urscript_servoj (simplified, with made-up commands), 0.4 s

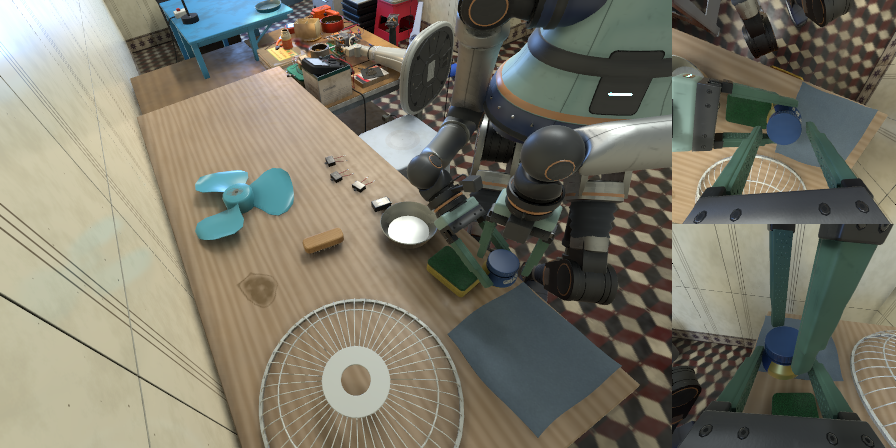R joints -16 -1 15 120 59 -74 116, 392 -148 85, 58 67 -45, 75 -66 -1, 58. L joints 81 -17 -94 62 -96 84 -120, 394 -148 124, -1 0 -100, 32 95 -1, 64. Torso joints 235. Camera 790 -279 647, -61 -26 -75, -27 96 -11
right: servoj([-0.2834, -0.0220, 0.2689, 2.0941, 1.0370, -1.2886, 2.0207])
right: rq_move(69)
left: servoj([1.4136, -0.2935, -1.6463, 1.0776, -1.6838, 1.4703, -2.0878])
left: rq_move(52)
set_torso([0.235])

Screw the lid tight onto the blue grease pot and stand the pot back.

right: servoj([-0.2929, -0.0196, 0.3129, 2.0975, 1.0462, -1.2704, 2.0301])
right: rq_move(100)
left: servoj([1.4662, -0.2326, -1.6112, 1.2126, -1.6833, 1.4746, -2.0196])
